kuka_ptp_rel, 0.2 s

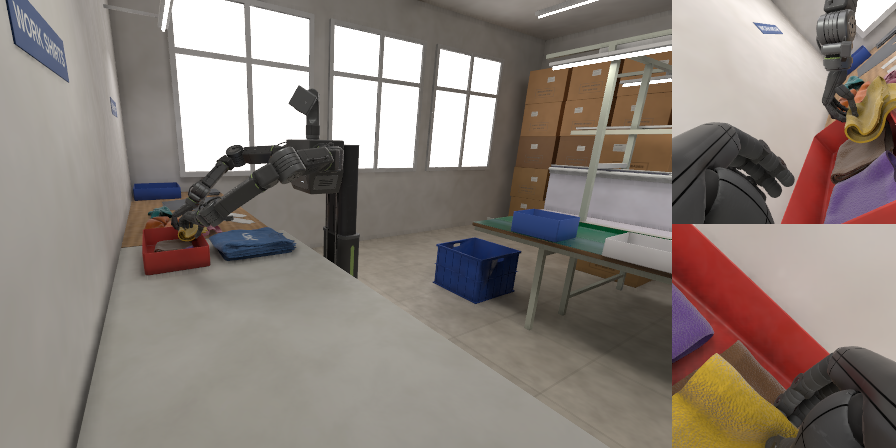R joints 90 48 -123 88 46 -34 72, 606 -277 103, 3 1 -100, 100 0 3, 5, tips 10 32 103, 18 49 105, 3 51 105, -11 47 104, -23 45 92. L joints 92 38 -127 78 27 33 57, 591 92 183, 18 -51 -84, -29 79 -54, 39, tips 12 -13 104, 18 -65 105, 3 -65 105, -11 -66 102, -23 -67 92. Torso joints 792. Base. Camera 722 1375 514, -49 -84 -24, -87 50 3

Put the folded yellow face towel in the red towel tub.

R: PTP_REL {A1 -0.77, A2 -2.79, A3 -0.21, A4 -5.03, A5 3.91, A6 1.80, A7 -3.15}
R: GRIP(0.0)
L: GRIP(39.2)
